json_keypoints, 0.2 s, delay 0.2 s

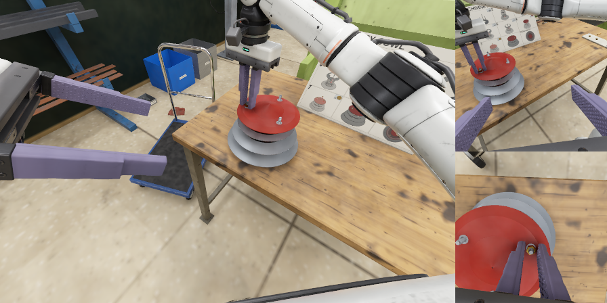R 600 -129 157, -1 -1 -100, 76 65 -1, 20. L 349 78 298, 21 -83 -52, -95 -29 8, 128. Base. Camera 147 -10 476, 64 -8 -76, -13 -99 0
{"right": {"points": [600.5, -128.3, 277.1, 584.3, -142.0, 157.3, 614.8, -116.0, 156.9]}, "left": {"points": [323.9, 177.6, 360.7, 277.9, 57.1, 303.8, 419.3, 99.5, 292.2]}, "base": [0.0, 0.0, 0.000]}

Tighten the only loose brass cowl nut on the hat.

{"right": {"points": [600.6, -127.8, 277.4, 599.5, -148.7, 157.5, 599.7, -108.6, 157.2]}, "left": {"points": [324.0, 177.7, 360.6, 278.0, 57.2, 303.8, 419.3, 99.6, 292.1]}, "base": [-0.1, 0.1, 0.000]}
